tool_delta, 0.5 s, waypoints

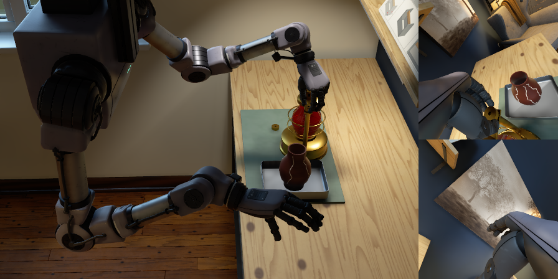R 174 928 851, 62 72 -32, 70 -69 -20, 96, tips 15 -12 123, 26 105 124, 5 106 125, -16 106 122, -40 102 103. L 286 998 1423, 0 100 0, -48 0 87, 23, tips 16 -28 124, 22 -66 125, 5 -66 124, -11 -40 62, -27 -37 57. Base. Camera 1230, -1 62 78, 100 2 0

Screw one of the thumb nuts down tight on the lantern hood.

R500499500500500500500 L499499499501501396503t500501500i500498500m500499500r500500501l500500501 B500500500
